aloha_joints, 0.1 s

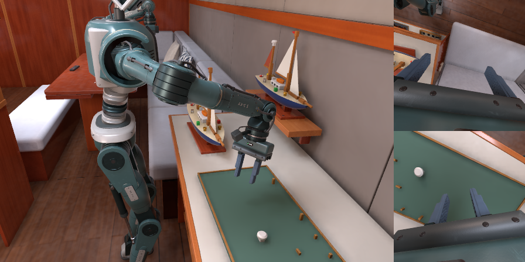R joints 102 75 -124 96 86 -83 -16, 366 -483 133, -22 -16 -96, -60 80 1, 42. L joints 89 123 -59 130 -69 111 -168, 174 458 360, 1 -1 -100, 0 100 -1, 110. Torso joints 483. Base. Camera 49 -1125 629, 22 87 -44, 97 -23 2
[1.545, 2.139, -1.036, 2.276, -1.199, 1.936, -2.929, 1.00, 1.785, 1.315, -2.166, 1.678, 1.509, -1.448, -0.279, 0.39, 0.483, 0.000, 0.000, 0.000]

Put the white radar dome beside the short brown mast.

[1.545, 2.139, -1.036, 2.276, -1.199, 1.936, -2.929, 1.00, 1.700, 1.314, -2.157, 1.471, 1.544, -1.359, -0.399, 0.39, 0.483, 0.000, 0.000, 0.000]
